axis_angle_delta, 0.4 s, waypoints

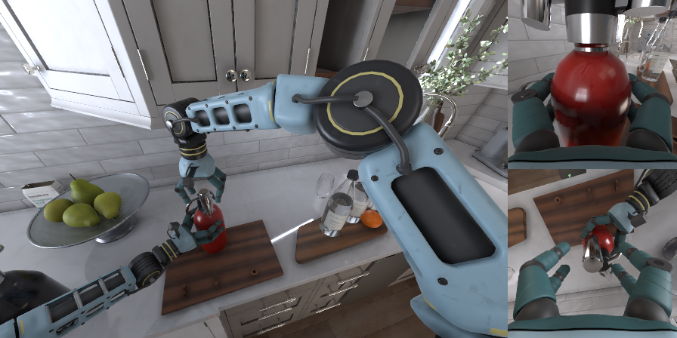R 505 23 321, 0 0 -100, 20 98 0, 66, tips 19 -38 132, 19 43 131, -19 38 131, -19 -43 130. L 545 30 163, 57 -82 1, -82 -57 0, 88, tips 19 50 132, 19 -54 131, -19 -57 131, -19 53 131. Base. Camera 138 -22 663, 78 -21 -60, -26 -97 0

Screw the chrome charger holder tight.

right position: 0.0 0.0 0.0; rotation: -0.45 0.38 -0.81 0.1; gripper: 6.1; thumb: 0.0 -0.1 0.0; index: 0.0 -0.5 0.0; middle: 0.0 0.0 0.0; ring: 0.0 0.5 0.0
left position: 0.1 0.0 0.0; rotation: 0.80 -0.14 0.59 0.3; gripper: 7.4; thumb: 0.0 -3.1 -0.1; index: 0.2 4.6 -0.5; middle: 0.2 4.3 -0.1; ring: 0.2 -4.0 -0.2
base: 0.0 0.0 0.0
